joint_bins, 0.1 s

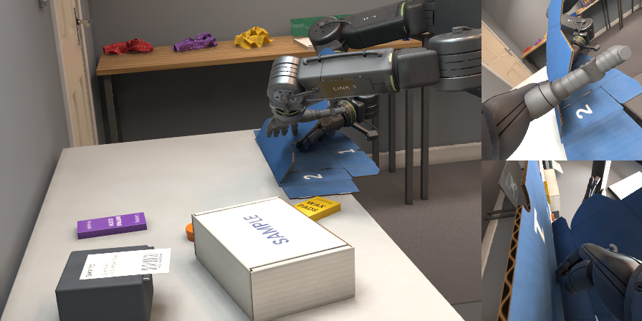R joints 79 36 -119 127 -20 -70 69, 478 -35 810, 74 -8 -67, 47 76 44, 0, tips 11 40 101, 16 49 105, 3 49 105, -10 50 102, -23 51 92. L joints 88 45 -95 76 131 -72 -63, 533 180 868, -17 -6 -98, -4 100 -5, 81, tips 103 -2 27, 24 -114 87, 4 -129 85, -15 -122 81, -32 -103 71. Torso joints 616. Base. Camera 808 1506 1270, -11 -95 -29, -99 14 -7

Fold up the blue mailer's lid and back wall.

128 128 128 129 128 128 128 15 128 128 128 128 128 128 128 128 128 128 128 128 128 128 128 130 127 124 127 130 129 128 255 128 128 128 127 125 125 128 128 128 128 128 128 128 128 128 127 128 128 128
